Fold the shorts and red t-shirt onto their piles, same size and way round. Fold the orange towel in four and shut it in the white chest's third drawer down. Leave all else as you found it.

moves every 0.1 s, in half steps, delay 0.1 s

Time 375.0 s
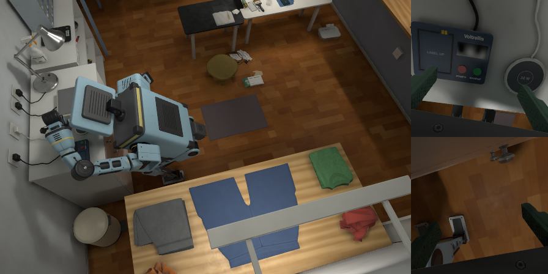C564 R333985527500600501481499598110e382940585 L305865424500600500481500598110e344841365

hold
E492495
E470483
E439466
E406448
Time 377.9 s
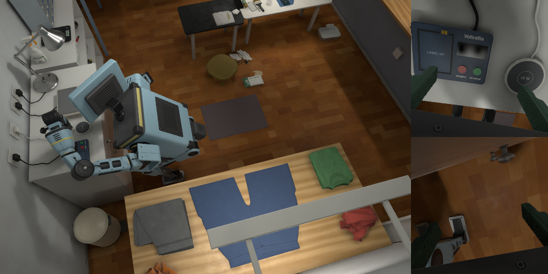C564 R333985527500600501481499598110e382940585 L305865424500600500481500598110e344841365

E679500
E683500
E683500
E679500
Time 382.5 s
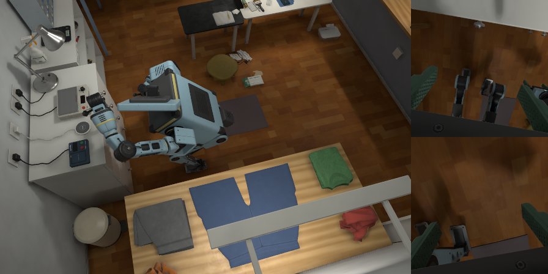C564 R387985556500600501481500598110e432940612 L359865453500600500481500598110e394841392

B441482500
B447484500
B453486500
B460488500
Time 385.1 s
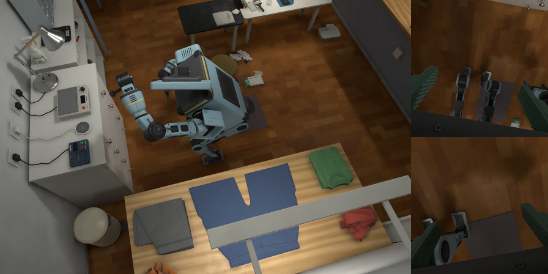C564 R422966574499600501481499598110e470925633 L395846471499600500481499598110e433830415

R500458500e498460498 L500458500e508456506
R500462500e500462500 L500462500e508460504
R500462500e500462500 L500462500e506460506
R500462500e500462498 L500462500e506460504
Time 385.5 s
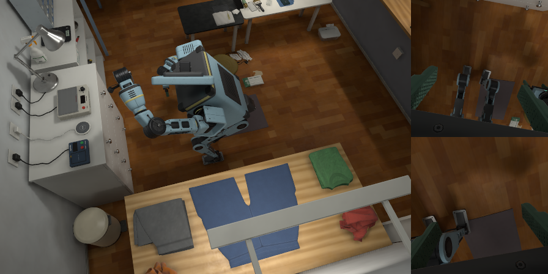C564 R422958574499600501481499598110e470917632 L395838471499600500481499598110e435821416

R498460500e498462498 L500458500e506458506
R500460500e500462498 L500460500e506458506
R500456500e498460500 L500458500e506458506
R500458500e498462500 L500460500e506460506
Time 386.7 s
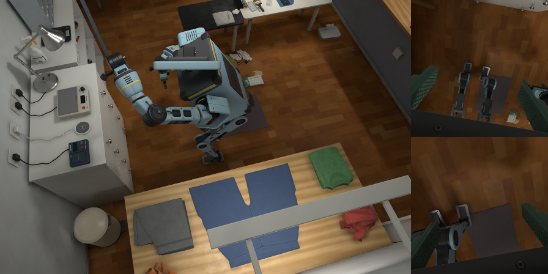C564 R421932574499600501481499598110e470892632 L395811471499600501481499598110e439794419

R500456498e500458500 L500456500e506458506
R498456500e500456500 L500454500e506456506
R498456500e500454500 L500454500e508454506
R500456500e502454500 L500456500e508454506
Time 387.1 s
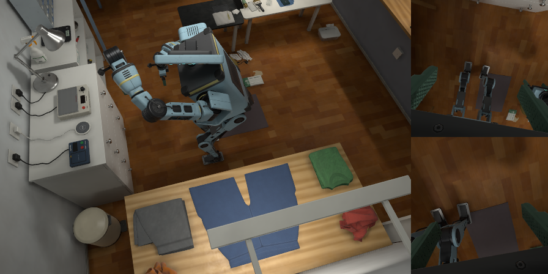C564 R421922574499600501481499598110e469883632 L395802471499600501481499598110e440785420

R500454500e502452500 L502454500498500502500e510454506
R500452498500500502500e502452500 L502452500e510452508
R500454498e502452500 L502452502e512454508
R500458500e504454498 L500458500e510458508
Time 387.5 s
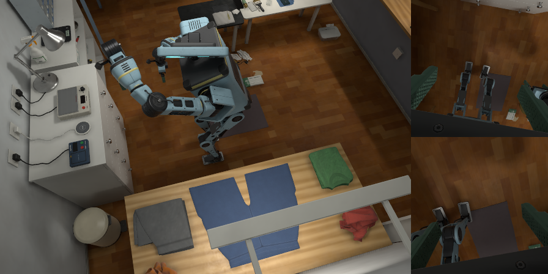C564 R421912574498600501481499598110e470872632 L395791471499600500481500598110e442775422

R498456502e504454498 L500458500e512456508
R498456500e504452498 L500456500e516454510
R502456500e506452498 L502456500e516456514
R502458500e506454498 L500458500e518458516
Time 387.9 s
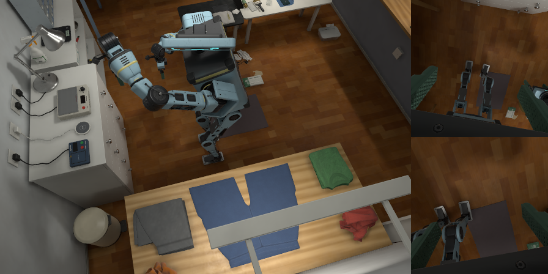C564 R421903574498600501481499598110e470862632 L395782471499600500481500598110e445765424

R502464500e508458496 L498466500e520462518
R502472500500500498500e510460494 L498474500e522464520
R504482500e510468494 L498482500500500498500e522472520
R504490500500500498500e506480496 L496492498e514484518
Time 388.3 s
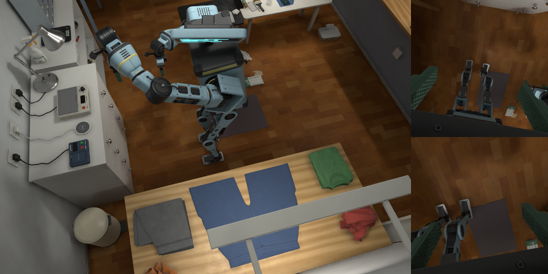C564 R421895574499600501481499598110e472853631 L395775471499600500481500598110e449756428

R504496500 L494502498e504498510
R502498500500500498500 L496502500500500500500
hold
hold
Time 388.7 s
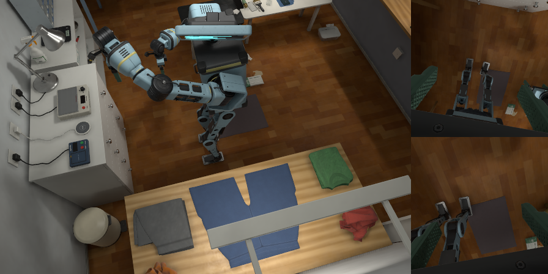C564 R422895574501600501481499598110e473850630 L394776471501600500481500598110e451755431

hold
L502494500500500500500
E500496
E500485
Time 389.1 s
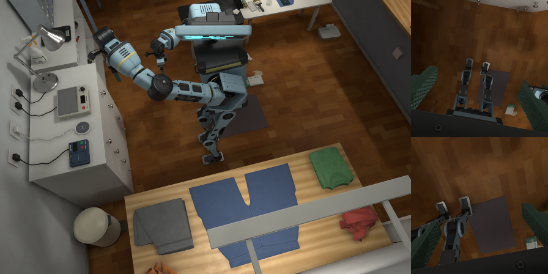C564 R422895574501600501481499598110e473850630 L394775471501600500481500598110e450755431

E500476
E500477
hold
hold
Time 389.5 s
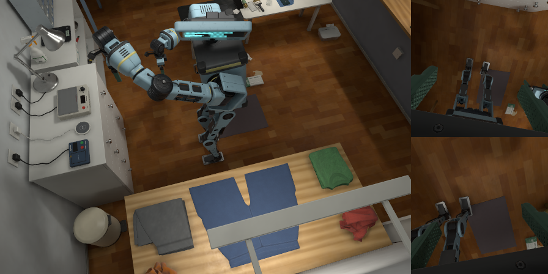C564 R422895574501600501481499598110e473850630 L394775471501600500481500598110e450755431

hold
hold
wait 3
B500500502
B500500507
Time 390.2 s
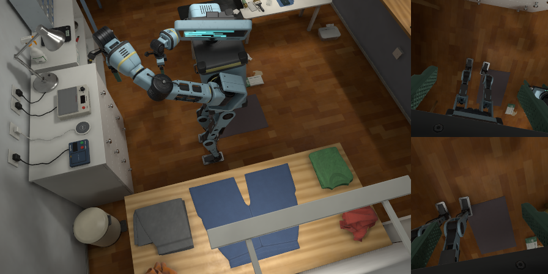C564 R422895574501600501481499598110e473850630 L394775471501600500481500598110e451755431

B500500514
B500500521
B500500528
B500500534
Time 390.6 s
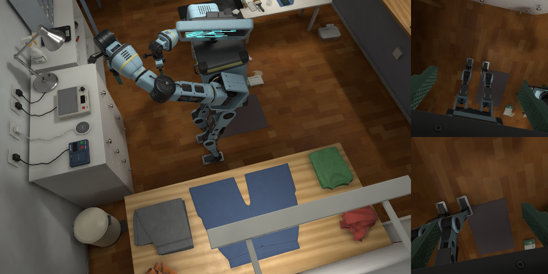C564 R419895570501600501476499597110e468850629 L396775466500600500477500597110e454755429

B500500540
B500500546
B500500552
B500500557
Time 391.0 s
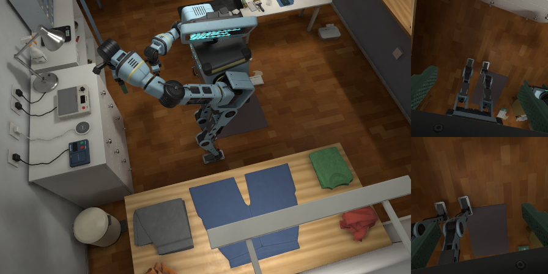C564 R413895558500600501464499593110e455850623 L403775452500600500465500593110e464755423

B500500562
B500500566
B500500570
B500500574
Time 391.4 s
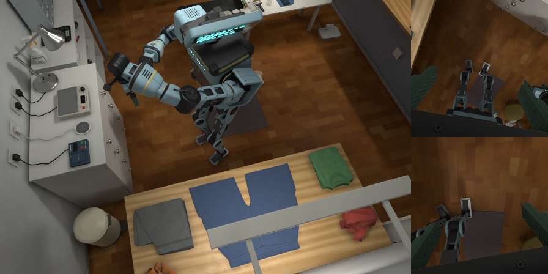C564 R406895538500600501447499585110e436850611 L417775432500600500448500585110e481755416

B500500577
B500500580
B500500583
B500500584
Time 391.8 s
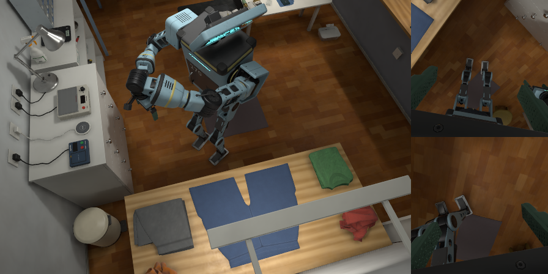C564 R403895513500600501429499570110e416850591 L438775412500600501429500571110e504755412

B500500585
L500500500 B500500586
B500500586
B500500585
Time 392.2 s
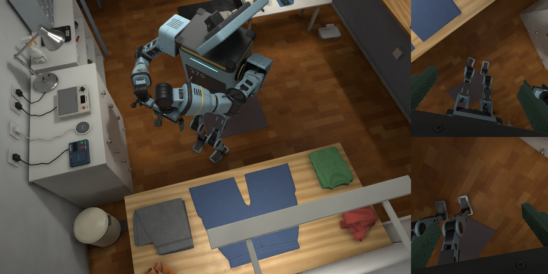C564 R406895486500600501413499550110e399850564 L466775397500600501414500550110e530755413

B500500584
B500500582
B500500581
B500500578
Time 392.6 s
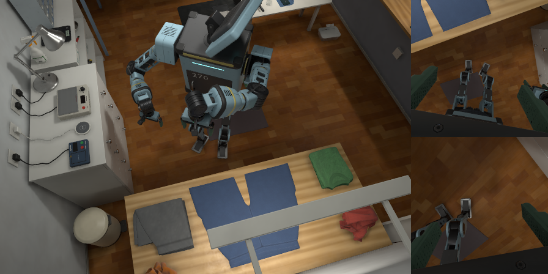C564 R416895460499600501404499527110e390850534 L496775390500600501404500527110e554755421

B500500575
B500500570
B500500566
B500500562
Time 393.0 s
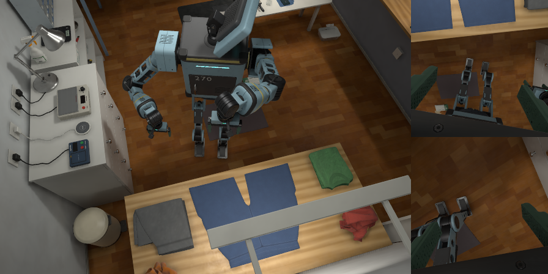C564 R430895441499600501400499505110e388850506 L524775389500600500400500505110e574755433

B500500558
B500500553
B500500547
B500500541
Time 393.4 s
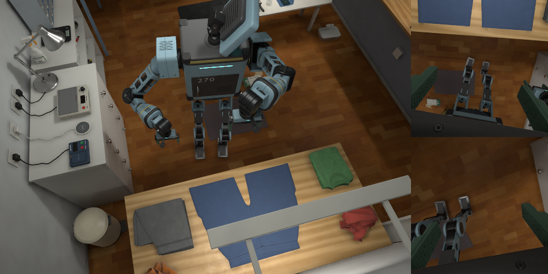C564 R444895428499600501401499488110e391850485 L545775393500600500401500488110e587755445

B500500536
B500500529
B500500522
B500500515
